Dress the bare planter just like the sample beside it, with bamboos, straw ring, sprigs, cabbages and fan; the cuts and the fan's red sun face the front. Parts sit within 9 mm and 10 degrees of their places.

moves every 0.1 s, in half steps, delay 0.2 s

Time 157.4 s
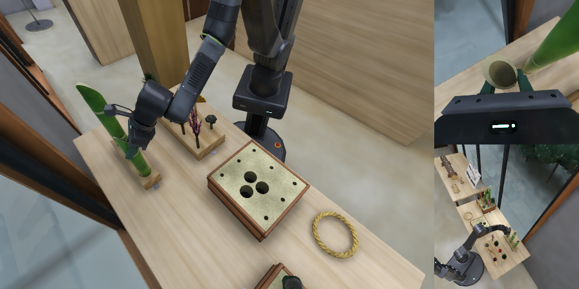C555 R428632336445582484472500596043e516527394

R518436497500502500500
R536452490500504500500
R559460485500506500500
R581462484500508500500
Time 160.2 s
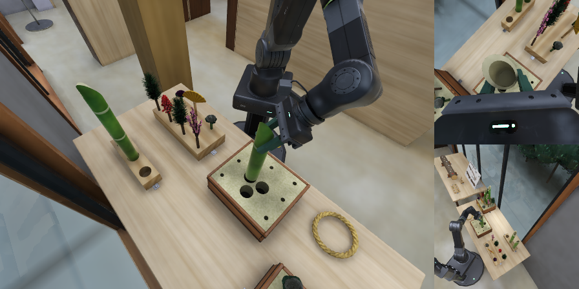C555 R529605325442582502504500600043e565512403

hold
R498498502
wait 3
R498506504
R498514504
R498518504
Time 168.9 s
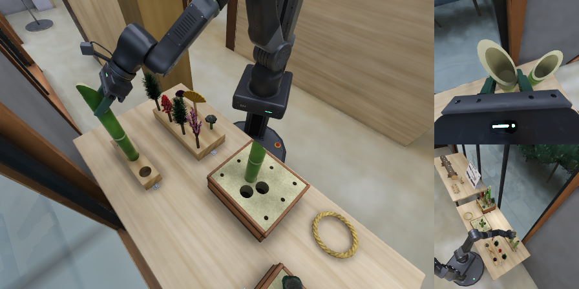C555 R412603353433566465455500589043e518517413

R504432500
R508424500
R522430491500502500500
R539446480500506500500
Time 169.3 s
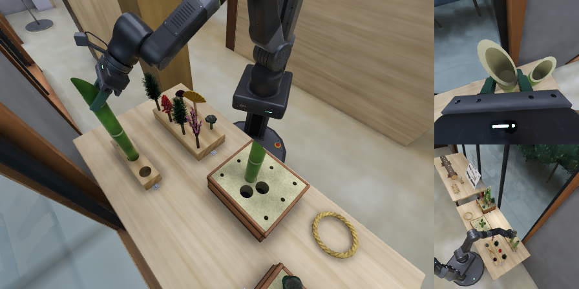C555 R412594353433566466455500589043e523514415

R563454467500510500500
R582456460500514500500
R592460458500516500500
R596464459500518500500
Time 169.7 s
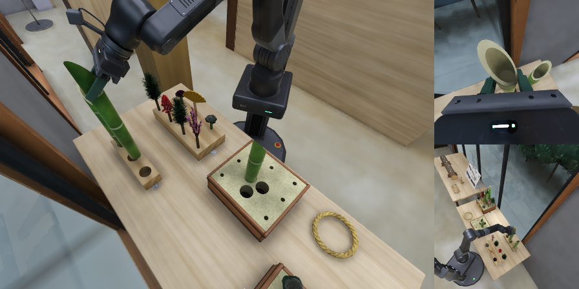C555 R421583348432567470459500591043e532511417

R598470461500520500500
R600472463498520502500
R602478463498522502500
R602482463498522502500
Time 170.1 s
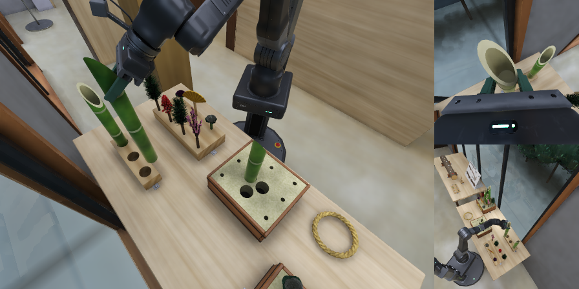C555 R442576339428567480473499596043e541509417

R602486463498524502500
R602488465498526502500
R604492463500526502500
R604496463500526500500
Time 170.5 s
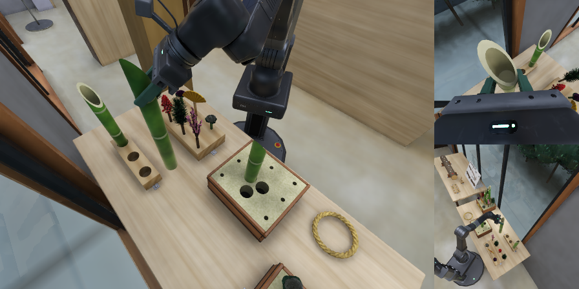C555 R463572331425565492490500599043e548509413

R604498463500526498500
R604498465500526498500
R607500467500526498500
R607500469502526498500
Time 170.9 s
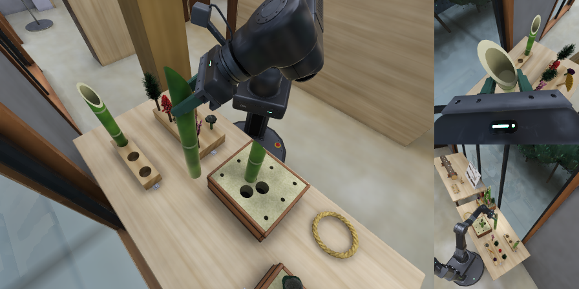C555 R486571323425565506509500600043e554512403

R607500471502524500500
R605502471500524500500
R595502475500522500500
R579504480500518500500
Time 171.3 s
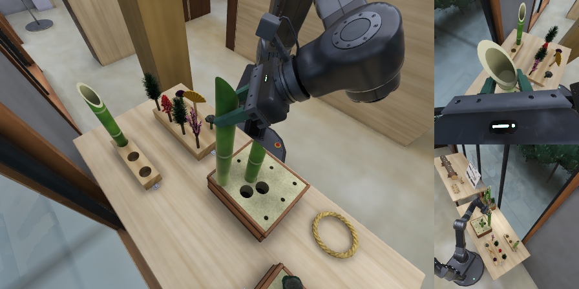C555 R508571316427566520527499596043e561517392

R549510488500512500500
R524516495498508500500
hold
R502504504500500500500
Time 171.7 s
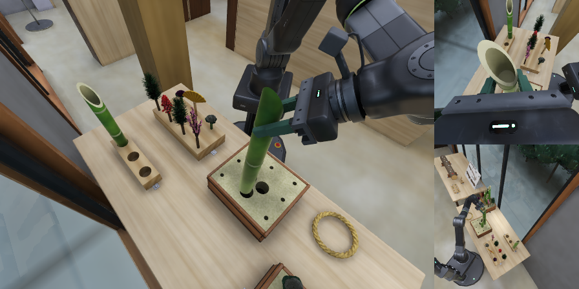C555 R523573312430566529538500593043e566522386

hold
R500498502
R498498502
R496506504
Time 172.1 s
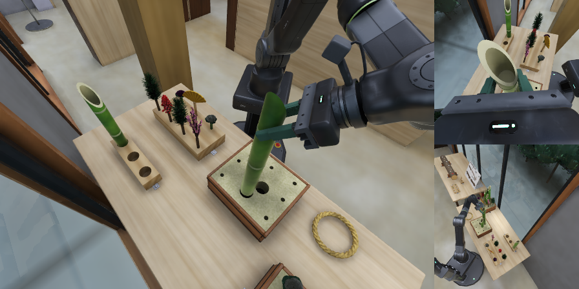C555 R524574312430566529538500592043e566522386

R494512506
R496516506
R498520504
R500526502
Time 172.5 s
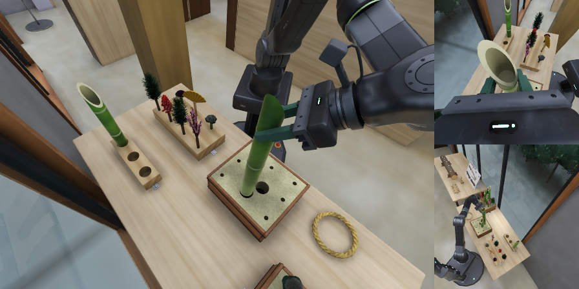C555 R523576313430566529538500592043e566522386

R500532502
R500544502
R500550504
R498544504
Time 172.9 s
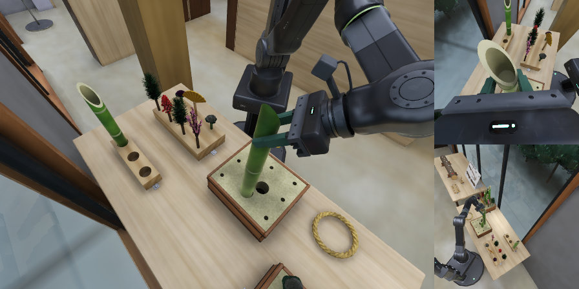C555 R523583312430566529538500592043e566523384

R498532502
R498516502
R500504502
hold
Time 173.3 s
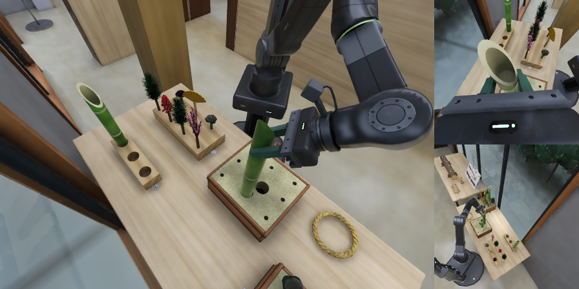C555 R523592312430566529538500592043e566524382

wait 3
R498498504
R496496506
hold
hold
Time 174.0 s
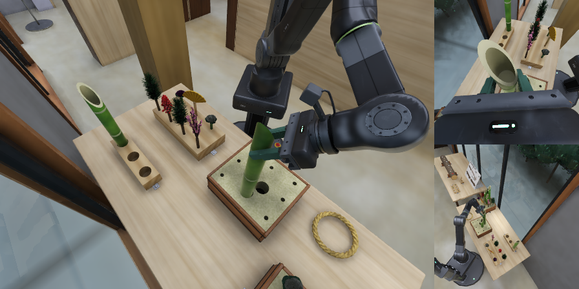C555 R523592313430566529538500592043e566524383

R498498502502500502500
hold
R498500502500500500511
hold
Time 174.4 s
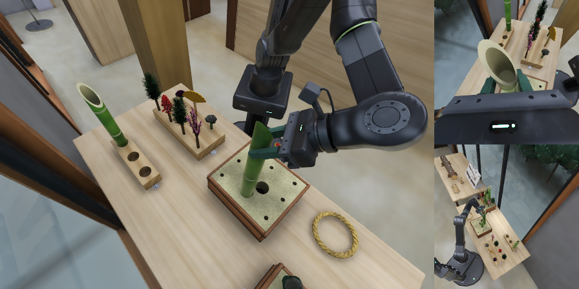C555 R522592313430566529538500592043e566524382

R500498504
hold
hold
hold
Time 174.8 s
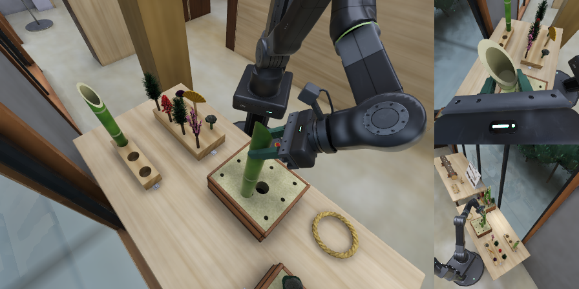C555 R522592313430566529538500592054e566524383

hold
hold
hold
R512484497
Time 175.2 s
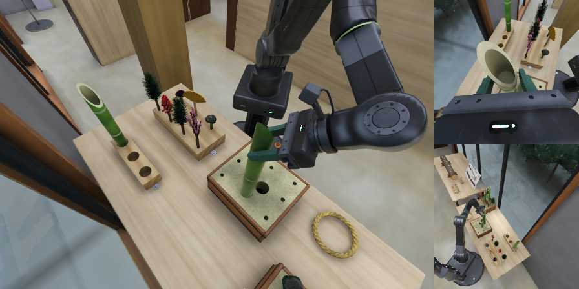C555 R522592313430566529538500592054e566524382

R528470491
R539456484
R537448482500502500500
R513434483500504498500
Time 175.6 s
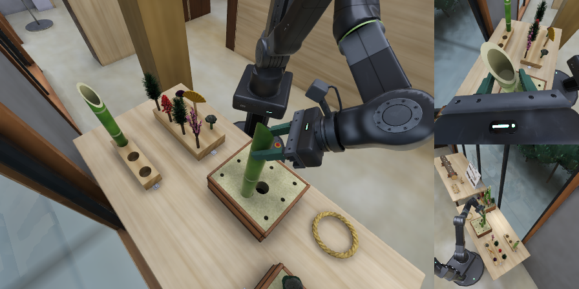C555 R526588311430566529538500592054e568524382

R481424489498504494500
R448420500496506492500
R425424516496508494503
R409438528496510494500
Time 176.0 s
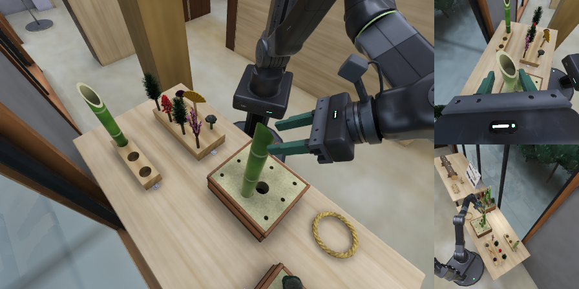C555 R527574308433568530540500591054e566525381

R404452535498510494504
R400470543498512494500
R398486547498512496500
R398500553498512496500
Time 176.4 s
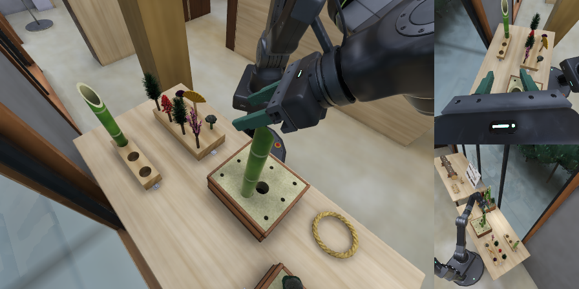C555 R508562313439572533547500588058e557522385

R400512555498512496504
R402520555498514496500
R404526553498514496500
R406530552498514496500
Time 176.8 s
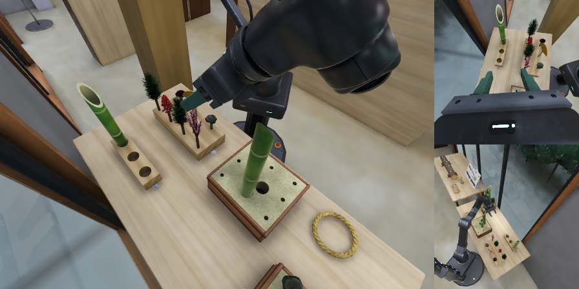C555 R486563324445574537555499583062e547520389

R406534552498514496504
R406536550498514496500
R406538548498514496500
R406538546496514496500
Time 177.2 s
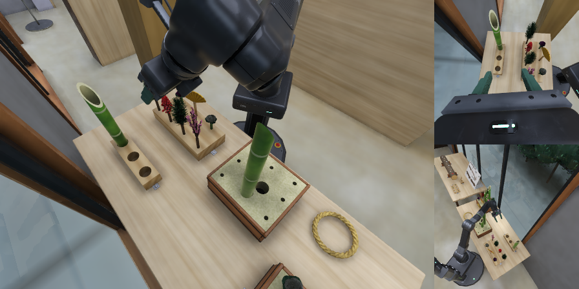C555 R466570335451577542564499577066e537521390

R406536544496514498500
R404534543496514498500
R404534543496512498500
R402534543496510498500
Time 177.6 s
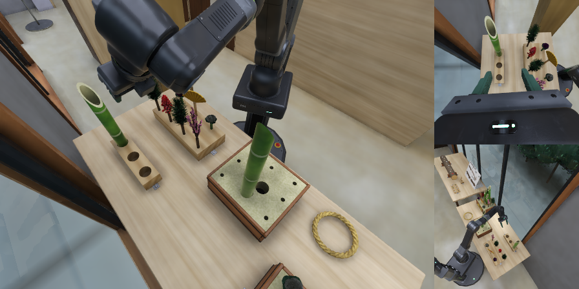C555 R445578344458579545572498570066e525526389

R404534543496510498500
R404536545498510500500
R408538546498508500500
R418542546496506500500
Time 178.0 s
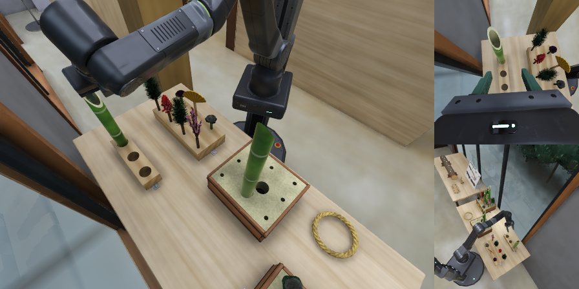C555 R424586353464581546577499564066e511534388

R430544543
R453538532500502502500
R477530521
R493514512
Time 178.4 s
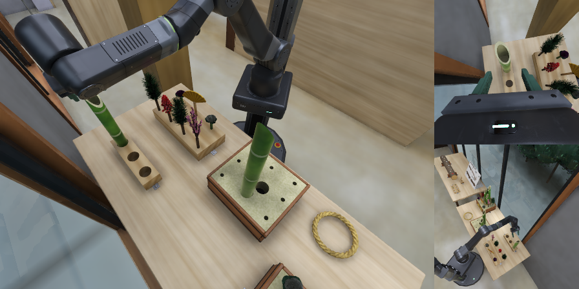C555 R407595362466582546580499560066e500541389

hold
hold
hold
hold
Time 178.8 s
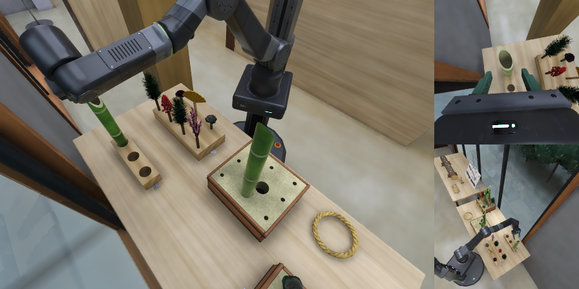C555 R404598364466582546580500560066e499541389

hold
R504498500
R506498500
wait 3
R496512510
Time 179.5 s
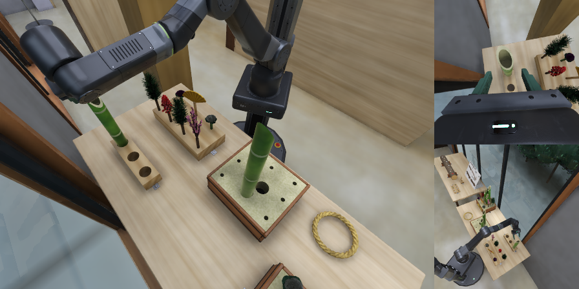C555 R405599364466582546580500560066e500541389

R491528518
R485542527
R481546529
R479550531
R481550531
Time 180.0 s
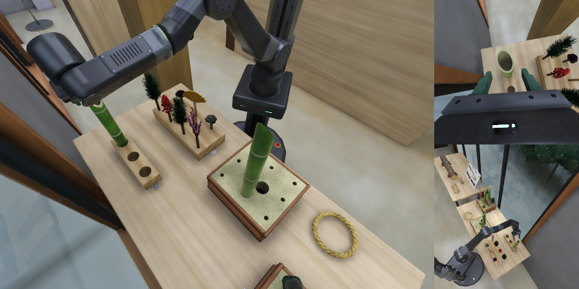C555 R402605368466582546580499560066e497542391

R485542527
R489528519
R496514510
hold
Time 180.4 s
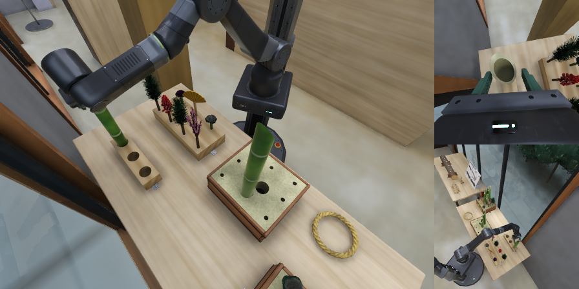C555 R398615373466582546580499560066e494544392

hold
R502498500498500500467
hold
hold
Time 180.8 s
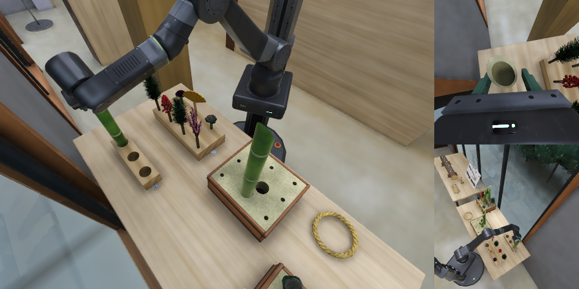C555 R397617374466582546580500560066e493544392

hold
hold
hold
hold
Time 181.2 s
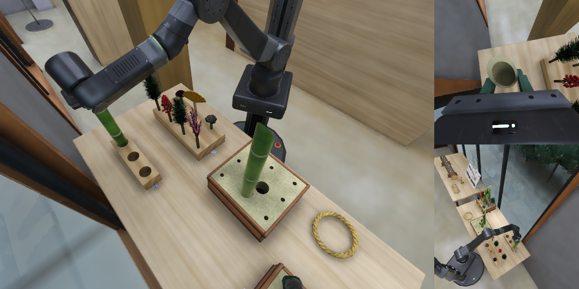C555 R397617374466582546580500560043e493544392

hold
R502478502
R502456502
R504432502
R506420500500500502500
R523426487500496502500
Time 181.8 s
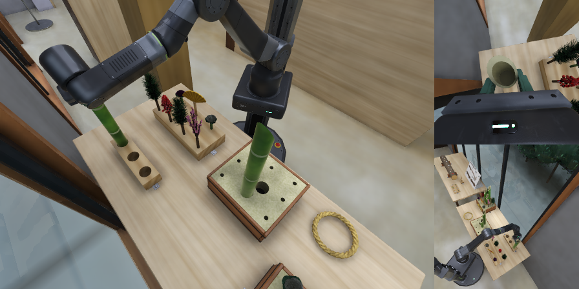C555 R397609374466582546580500560043e494542393

R543442472500490502500
R564450455502484500500
R575456444502482500500
R581464436500482500500
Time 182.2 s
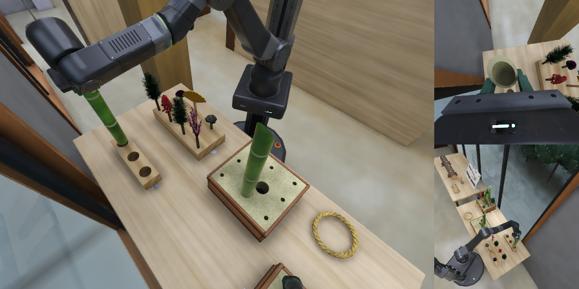C555 R405596368462582544576500565043e502535394

R583468432500482500500
R583472430500482500500
R583472428500484500500
R583476428500484500500
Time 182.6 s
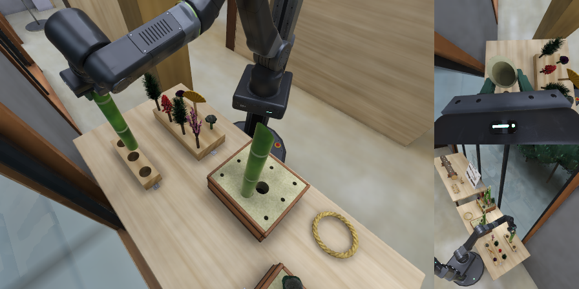C555 R422590354457581539566500575043e515529392

R583478428500484500500
R583480428498484500500
R583480428498484500500
R583482430500486500500
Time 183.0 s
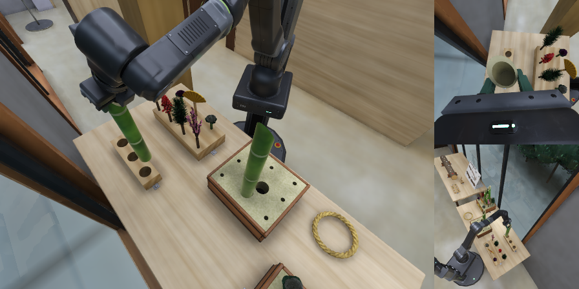C555 R439585338452582533557500582043e525526389

R585484430500486500500
R585484432500486500500
R587484434500486500500
R589486436498486500500
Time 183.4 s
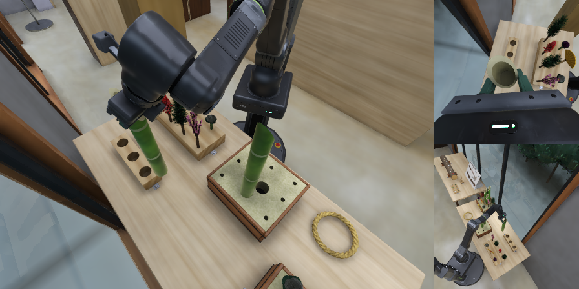C555 R459582321449582527546500589043e534526385

R591486438498488498500
R591486442498488498500
R593488444500486500500
R596488447500486500500
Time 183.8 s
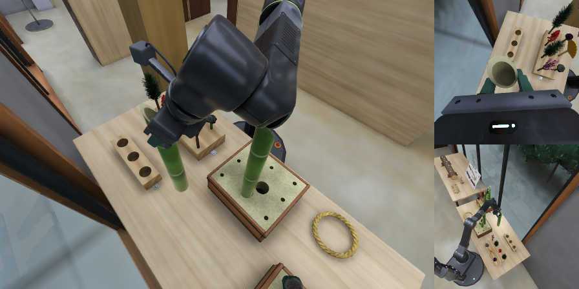C555 R476580309448582522539500592043e542527381

R598488449500486500500
R600490455498484498500
R602490461498484498500
R603488467500484500500
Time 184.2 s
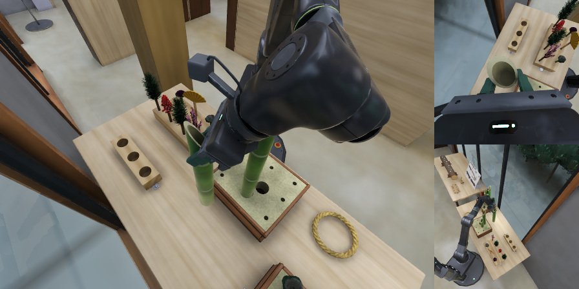C555 R497578298446582516528500596043e552528377

R605490473500482500500
R607490483500478500500
R606488497498476500500
R597494515500472500500
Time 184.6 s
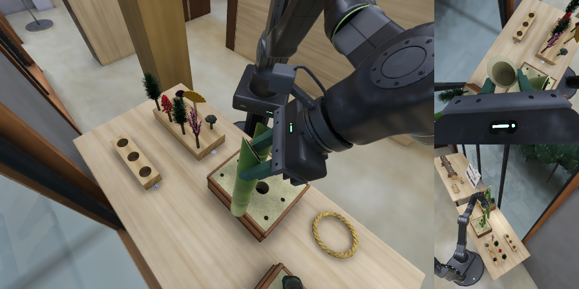C555 R520576291444582508515500599043e562527378

R582500536500470500500
R557510563500470500500
R532522583500470500500
R510534586502474500500
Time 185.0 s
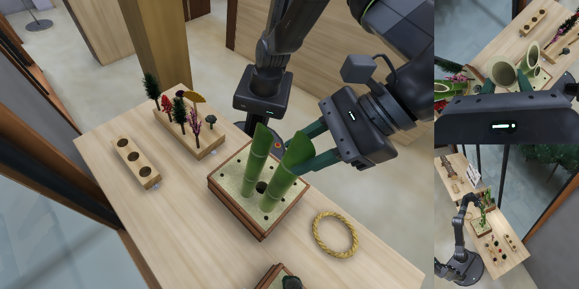C555 R537576298443582496494501600043e569518392

R498542576502482500500
R496542548502490500500
R497534524
R498518508500498500500
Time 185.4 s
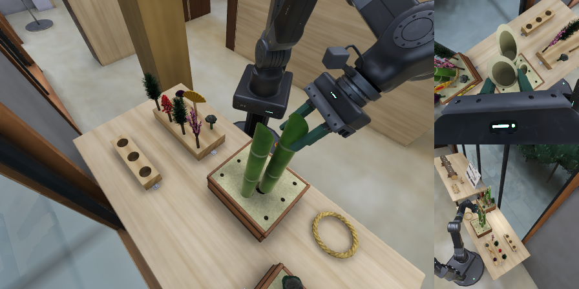C555 R538585313444582488479500598043e567510407

hold
hold
hold
R500498502
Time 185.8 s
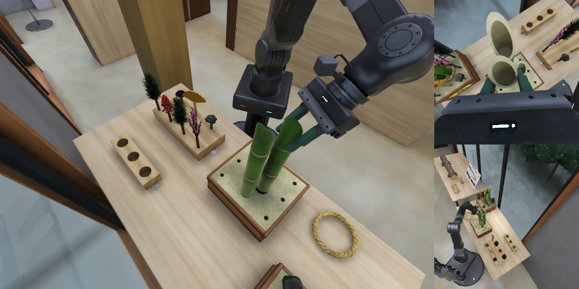C555 R538588314444582487478500598043e567510408

R498500502
R496500502
hold
hold
hold
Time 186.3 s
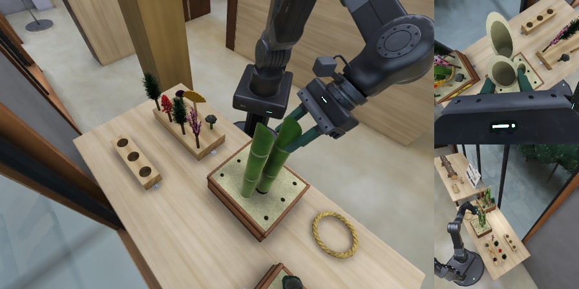C555 R538588314444582487478500598043e567510408

R500504506
R500512508
R500518506
R500520502
R500526502
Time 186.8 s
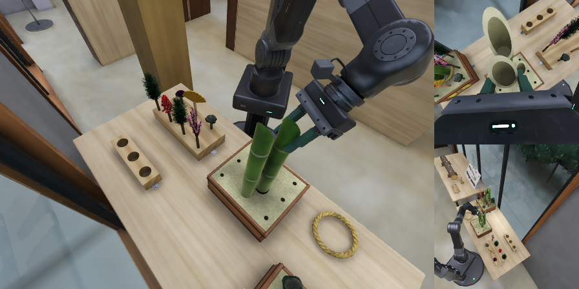C555 R538591314444582487478500598043e567510407

R500532504
R500542504
R500548504
R500544502
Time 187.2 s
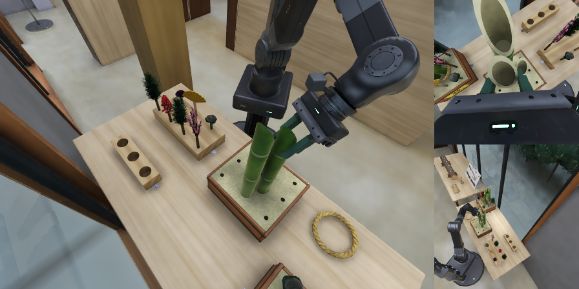C555 R538598314444582487478500598043e567512405

R500532502
R498516502
hold
hold
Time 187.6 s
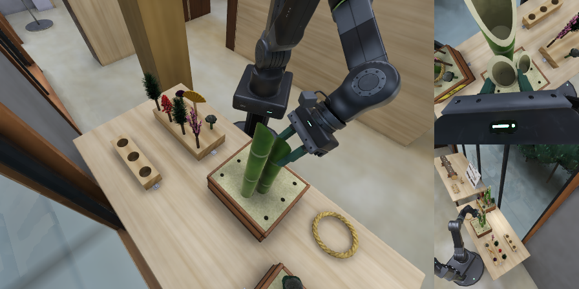C555 R538606314444582487478500598043e568513401

hold
hold
R500498502500500500511
hold
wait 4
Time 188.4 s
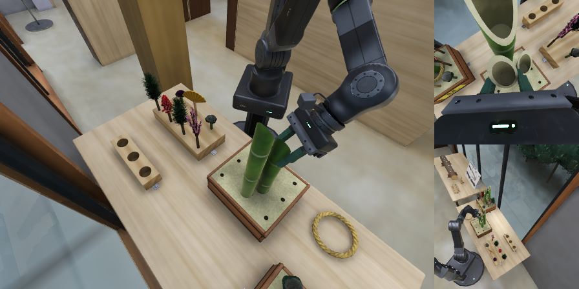C555 R538606314444582487478500598054e568513401

hold
hold
R510484506
R520468509
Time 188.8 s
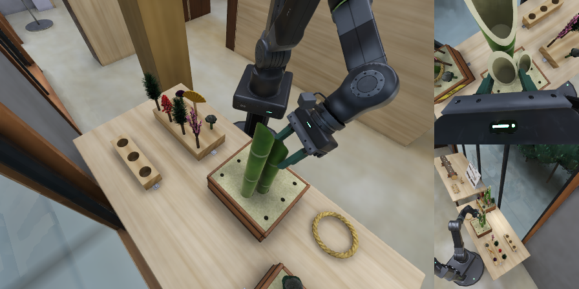C555 R538606314444582487478500598054e568513401

R528456509
R532456506
R536478498500498502500
R539506486500496506500
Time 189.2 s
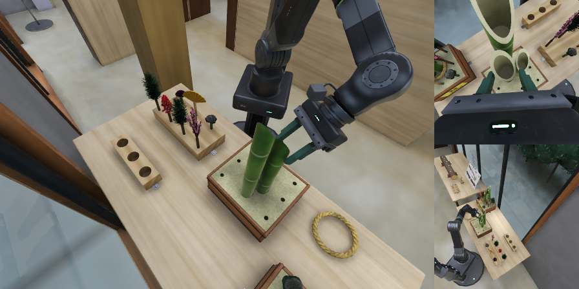C555 R543599315444582487478500598054e569511405

R551534472498494508500
R560550465498490510500
R568558463497490512500
R570562465497490512497
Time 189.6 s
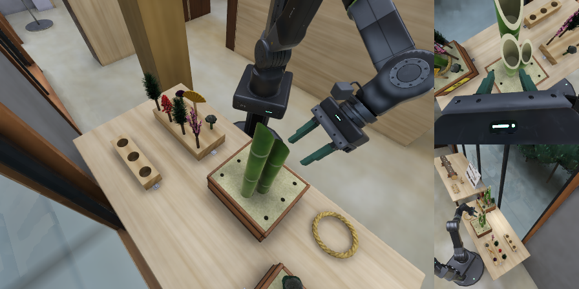C555 R553602311440579485475499597054e575515399

R573566467497488512500
R571568469496488510496
R571568471496490510500
R569568473494490510500
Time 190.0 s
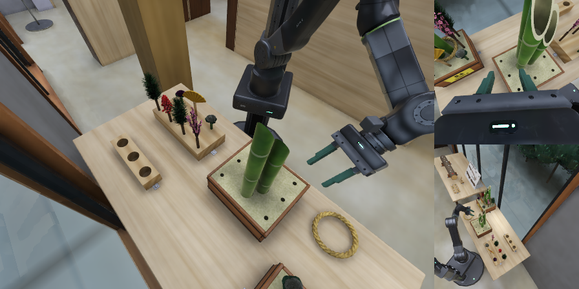C555 R568616303435573478467498594053e587524388

R569568471494490510500
R569568471494490510496
R569568467494490510500
R569568467494490510500
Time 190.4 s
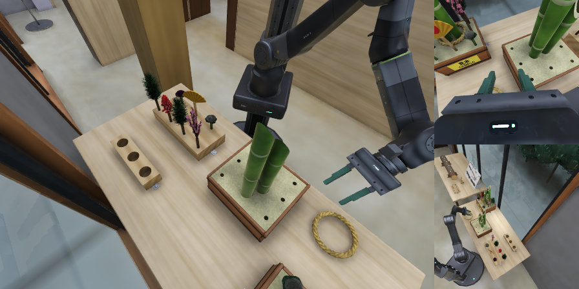C555 R583631296431566472461498592046e599537378

R569568467494490510500
R567568467492490510500
R567568467492490510500
R569568467493490512497
